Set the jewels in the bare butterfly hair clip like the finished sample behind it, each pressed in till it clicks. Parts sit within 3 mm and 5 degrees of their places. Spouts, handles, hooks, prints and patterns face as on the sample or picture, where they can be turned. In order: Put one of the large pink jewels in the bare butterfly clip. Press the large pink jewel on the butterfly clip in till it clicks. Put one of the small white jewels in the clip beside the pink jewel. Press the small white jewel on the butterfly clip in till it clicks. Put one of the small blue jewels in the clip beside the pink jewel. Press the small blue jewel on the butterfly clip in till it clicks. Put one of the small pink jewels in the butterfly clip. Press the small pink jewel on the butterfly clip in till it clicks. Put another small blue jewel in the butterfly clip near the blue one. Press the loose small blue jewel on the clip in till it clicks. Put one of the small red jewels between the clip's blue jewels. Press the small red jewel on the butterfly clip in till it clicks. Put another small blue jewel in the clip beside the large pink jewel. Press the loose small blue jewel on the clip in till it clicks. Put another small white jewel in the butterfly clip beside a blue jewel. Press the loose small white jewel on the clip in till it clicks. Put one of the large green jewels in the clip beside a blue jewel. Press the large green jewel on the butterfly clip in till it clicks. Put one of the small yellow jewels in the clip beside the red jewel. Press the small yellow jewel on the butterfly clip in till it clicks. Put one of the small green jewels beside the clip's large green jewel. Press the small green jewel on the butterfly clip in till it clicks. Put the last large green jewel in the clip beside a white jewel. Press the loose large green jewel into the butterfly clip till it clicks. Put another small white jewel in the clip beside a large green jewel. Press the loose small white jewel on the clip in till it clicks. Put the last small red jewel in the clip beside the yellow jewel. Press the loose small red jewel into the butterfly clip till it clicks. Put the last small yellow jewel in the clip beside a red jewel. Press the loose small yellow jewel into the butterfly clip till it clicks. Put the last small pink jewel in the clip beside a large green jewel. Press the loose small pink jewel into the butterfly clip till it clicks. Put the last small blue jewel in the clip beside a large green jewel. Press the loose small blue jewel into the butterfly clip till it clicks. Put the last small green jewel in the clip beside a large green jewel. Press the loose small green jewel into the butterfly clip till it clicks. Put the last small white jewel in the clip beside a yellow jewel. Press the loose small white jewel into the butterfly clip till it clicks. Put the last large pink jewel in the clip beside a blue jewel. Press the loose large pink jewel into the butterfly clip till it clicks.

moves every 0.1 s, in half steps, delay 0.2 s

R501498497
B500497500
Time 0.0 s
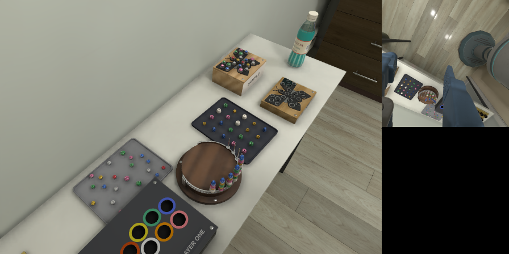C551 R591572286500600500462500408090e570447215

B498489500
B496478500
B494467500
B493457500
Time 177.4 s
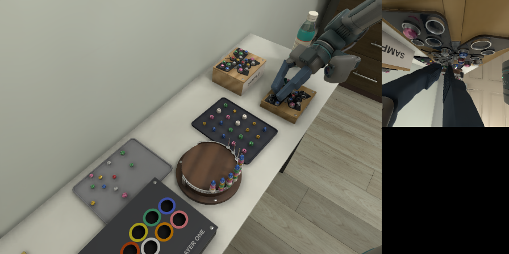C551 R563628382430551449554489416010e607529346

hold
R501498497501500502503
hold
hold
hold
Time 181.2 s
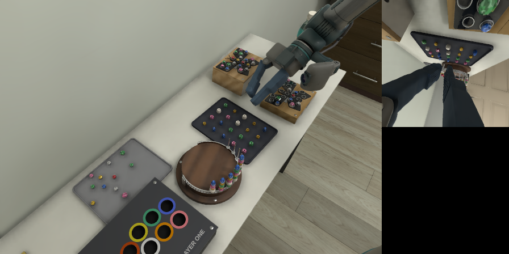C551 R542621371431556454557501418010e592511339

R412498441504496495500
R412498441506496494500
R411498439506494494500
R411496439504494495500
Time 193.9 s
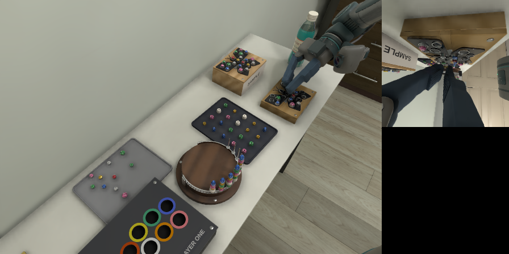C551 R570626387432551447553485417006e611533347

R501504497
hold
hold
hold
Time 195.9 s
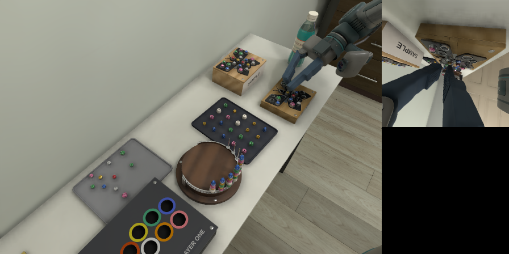C551 R571626390427552454554501416010e613532346

R498516497
R498516497
hold
hold
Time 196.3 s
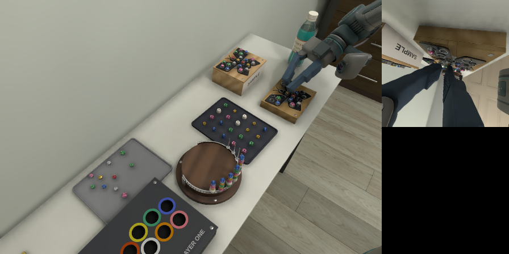C551 R571627390427551454554501416010e613533347

R498502497
R499488498
R501474497
R499462496
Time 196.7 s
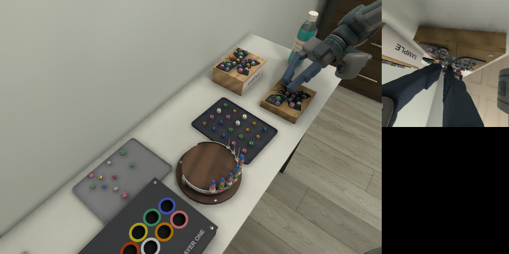C551 R571627390427551454554501416010e613534347

R494458492
R485462488500498500500
R463472477499496498500
R441484465499494498500
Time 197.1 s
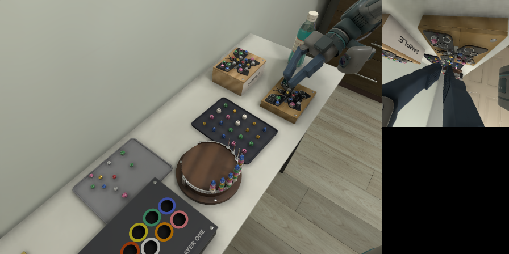C551 R571622389427551455553501415010e613528345

R422492456497494499500
R416496450497492499500
R411498446496492498500
R408496446496492498500
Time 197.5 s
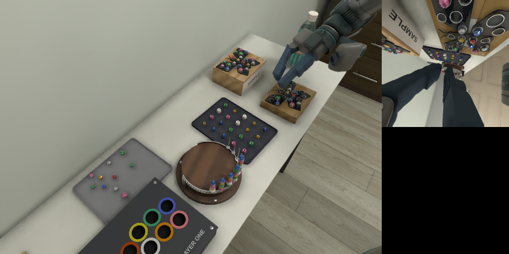C551 R560618383429552452556499417010e605521344

R411498446496492498500
R412496448499492498500
R411496449499494498500
R410496447497494499500
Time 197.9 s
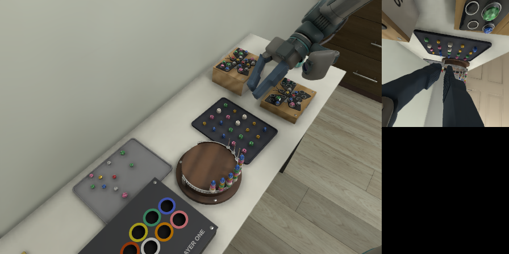C551 R541618373433551446561496421010e593517341

R410496447496492498500
R410496447496492498500
R410496447499494498500
R412498448499494498500
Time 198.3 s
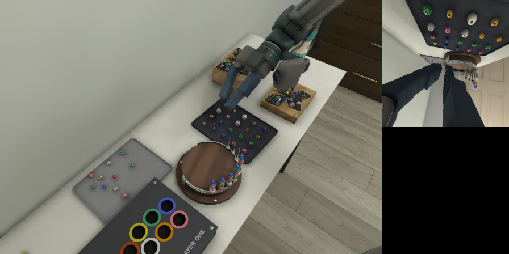C551 R522618362437551442565493424010e580515338

R412496448497492499500
R411498446496492498500
R410502447496494498500
R410508447499494498500
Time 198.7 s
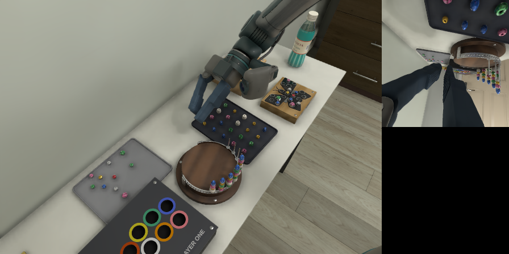C551 R505618353441552438568491427010e567514333

R412518448499492498500
R412526448497494499500
R415532451496494498500
R424534455499494498500
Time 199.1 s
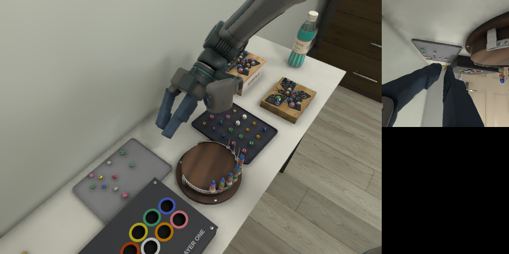C551 R484620341446552433573488432010e554518328

R439530463499496498500
R455522472
R474514483500500500500
R489508491
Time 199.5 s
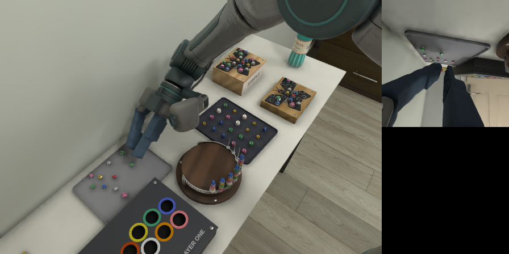C551 R468627332450551430575485436010e543528324

R498502497
hold
hold
hold
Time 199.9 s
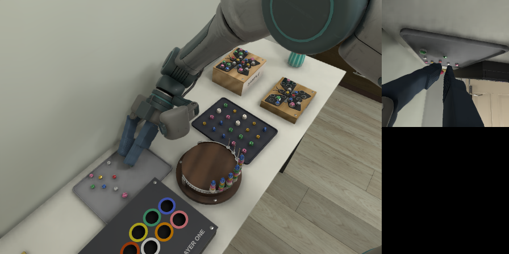C551 R464630329451551430576485436010e541530323

R499506496
R496514493
R494518492
R497516495
R501512497
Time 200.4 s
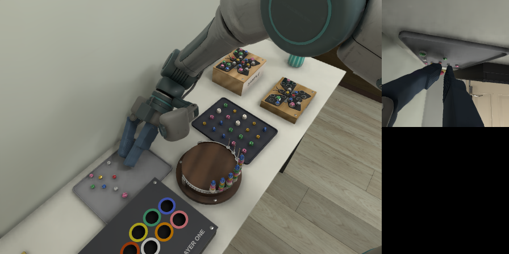C551 R464631329450551430575485436010e540532323

R501508497
R501504497
hold
R500500500
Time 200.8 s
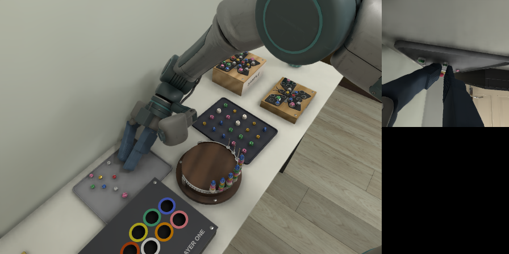C551 R463635329450551430575485436010e540534323

hold
R500498500498498501500
hold
R501498497501500502500
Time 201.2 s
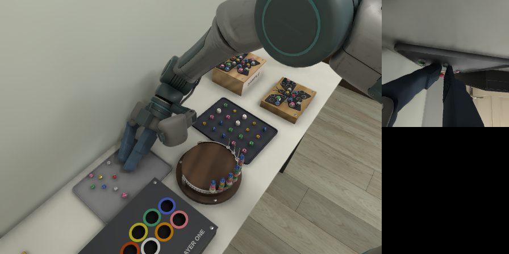C551 R463635329450551430576485436010e540535323

R501498497
hold
R501498497500500500503
R501498497500500500503
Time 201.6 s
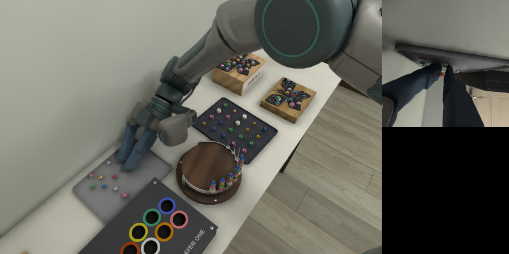C551 R463635329450550429576486436010e540536324

R501498497500500500503
R501498497500500500496
hold
hold
